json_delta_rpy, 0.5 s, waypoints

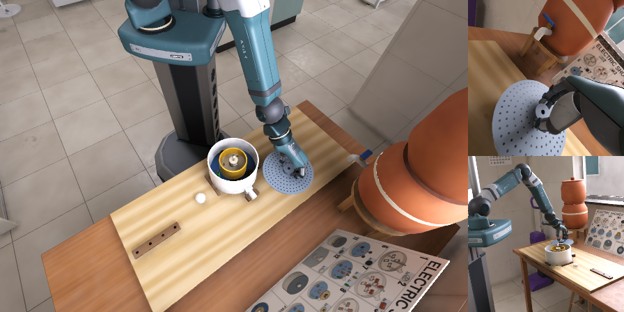R 352 531 100, 0 0 -100, 51 86 0, 27, tips 15 22 124, 24 64 125, 6 65 125. Base. Camera 732 419 748, -51 -10 -86, -23 97 2

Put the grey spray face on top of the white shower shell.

{"arm": {"position": {"x": 7.9, "y": -88.5, "z": 87.3}, "rotation": {"roll": -0.3, "pitch": 0.2, "yaw": -5.7}, "grip": 0.13, "thumb": {"thumb_x": 2.0, "thumb_y": 21.0, "thumb_z": -5.0}, "index": {"index_x": -1.8, "index_y": -9.1, "index_z": -3.1}, "middle": {"middle_x": -0.5, "middle_y": -9.8, "middle_z": -3.7}}}
